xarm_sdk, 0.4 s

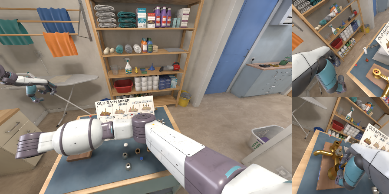R 513 356 109, 0 1 -100, 91 -41 0, 10, tips 25 36 133, 26 78 135, 9 55 79. L 721 503 340, -1 0 -100, -92 40 0, 24, tips 24 -28 133, 25 -89 135, 9 -54 92. Base. Camera 123 -15 708, 79 -15 -59, -18 -98 0
right.set_servo_cartesian([512.6, 355.9, 108.6, -179.7, -0.7, 65.9])
right.set_gripper_position(71)
right.move_thumb(24.8, 36.4, 133.0)
right.move_index(26.1, 78.3, 135.5)
right.move_middle(8.7, 55.1, 79.4)
left.set_servo_cartesian([721.4, 502.8, 340.2, 179.7, -0.2, -113.5])
left.set_gripper_position(169)
left.move_thumb(24.0, -27.6, 133.2)
left.move_index(24.8, -89.1, 134.9)
left.move_middle(8.7, -54.2, 92.4)
base.move(0.0, 0.0, 0.0)

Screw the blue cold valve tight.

right.set_servo_cartesian([513.3, 354.5, 108.5, -179.7, -0.2, 65.8])
right.set_gripper_position(0)
right.move_thumb(25.8, 49.4, 127.6)
right.move_index(28.2, 66.0, 129.4)
right.move_middle(8.7, 55.1, 79.2)
left.set_servo_cartesian([721.7, 502.1, 340.6, 179.7, -0.1, -113.5])
left.set_gripper_position(170)
left.move_thumb(23.9, -27.5, 133.2)
left.move_index(24.7, -89.2, 135.0)
left.move_middle(8.7, -54.4, 92.0)
base.move(0.2, 0.1, 0.0)
